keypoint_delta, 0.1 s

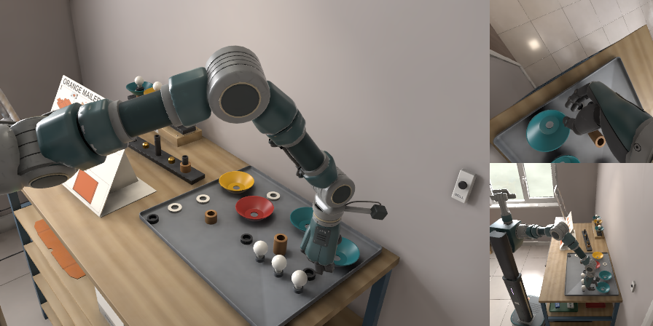R 223 718 779, 28 79 55, -36 61 -70, 17, tips 15 31 124, 24 63 125, 6 63 125, -10 41 66, -22 39 60. Base. Camera 787, 2 52 86, 100 -3 0

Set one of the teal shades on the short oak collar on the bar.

R502508498502498504499503497t500500500i500500500m500500500r500500500l500500500
